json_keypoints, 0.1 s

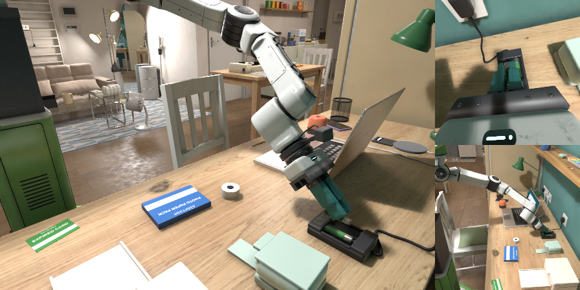R 326 -726 60, 0 -77 -64, -100 0 0, 11. Camera -132 -889 380, 61 69 -39, 74 -67 -2
{"arm": {"points": [326.5, -633.8, 136.7, 341.8, -725.8, 59.6, 310.4, -725.7, 59.7]}}

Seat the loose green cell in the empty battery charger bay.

{"arm": {"points": [328.4, -636.1, 136.4, 338.0, -728.1, 59.3, 318.0, -728.0, 59.3]}}
